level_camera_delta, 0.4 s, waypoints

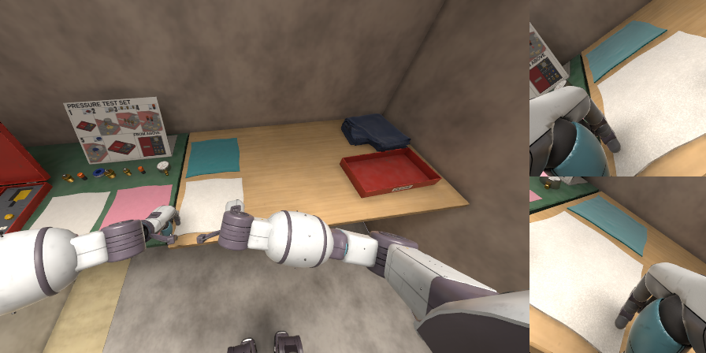R -109 663 310, 0 100 2, -12 -2 99, 22, tips 21 29 154, 23 87 155, 9 54 93. L -342 663 289, -1 100 2, 12 2 -99, 21, tips 21 -29 153, 23 -87 154, 8 -54 93. Base. Camera 698, 0 77 64, 100 0 0

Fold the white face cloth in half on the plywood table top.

R500513500499501500499t500500500i500500500m500500500 L500513501500500500501t500500500i500500500m500500500 B500500500
